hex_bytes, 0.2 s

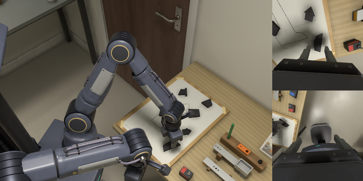R -34 920 361, 0 100 0, -38 0 -93, 110. L 95 1135 607, 0 100 0, 36 0 -93, 47. Base. Camera 1194, -4 79 61, 100 5 0

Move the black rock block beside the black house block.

8008008008008008000007FD7F88BE800800800927800800800
